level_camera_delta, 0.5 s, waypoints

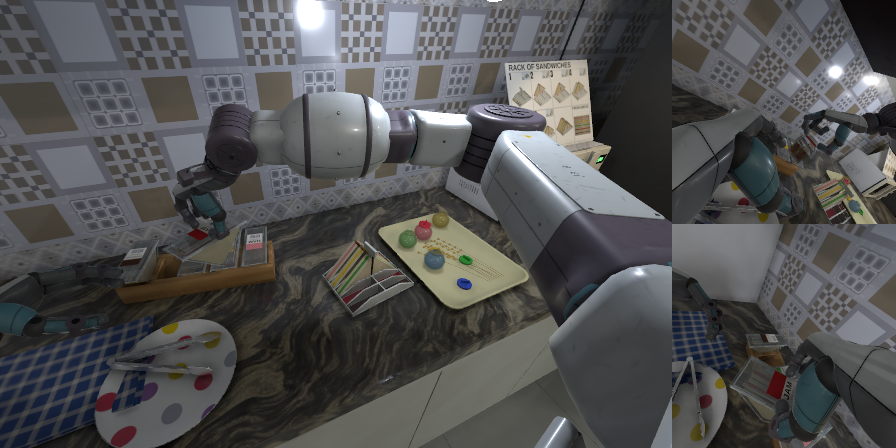R -289 358 486, -5 100 -4, -85 -2 52, 25, tips 25 27 134, 25 89 136, 9 54 84. L -398 366 308, 88 30 36, 38 0 -92, 82, tips 21 -7 153, 30 -109 155, 5 -109 155. Base. Head -34 35. Camera 595, 0 57 82, 100 0 0

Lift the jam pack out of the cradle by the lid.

R555514443498544500485t501518494i503483494m500501498 L543526519506500486501t500500500i500499500m500499500 B500500500
